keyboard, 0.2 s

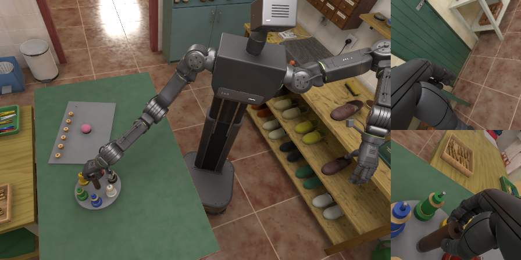R -314 1037 484, 0 100 0, -100 0 -9, 20, tips 13 23 104, 20 55 106, 5 56 105, -8 36 47, -19 35 43. L 640 713 420, 0 100 0, 18 0 98, 81, tips 13 10 103, 18 -89 104, 3 -90 105, -11 -90 102, -24 -88 86. Base. Camera 1156, 10 79 60, 99 -12 0

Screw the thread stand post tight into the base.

R> q2 x14 thumb -1 -11 3 index 1 8 2 middle 0 6 2
